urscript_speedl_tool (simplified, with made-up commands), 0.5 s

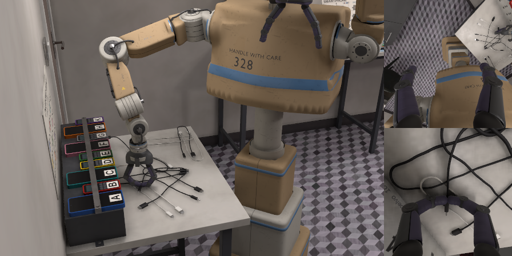R -190 868 1305, 0 100 -3, 100 0 -9, 0, tips 0 -9 130, 0 6 131. L 251 311 1142, 0 100 0, -88 0 47, 126, tips 0 75 146, 0 -74 147. Base. Camera 870, -1 44 90, 100 2 0

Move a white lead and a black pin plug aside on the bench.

right: speedl(in_tool([-0.031, 0.064, -0.068, -0.01, 0.00, -0.29]), a=5)
right: rq_move(255)
right: set_thumb([0.000, 0.003, -0.001])
right: set_index([0.000, -0.005, -0.003])
left: speedl(in_tool([0.000, 0.000, 0.000, 0.00, 0.00, 0.00]), a=5)
left: rq_move(0)
left: set_thumb([0.000, 0.000, 0.000])
left: set_index([0.000, 0.000, 0.000])
set_base([0.000, 0.000, 0.000])
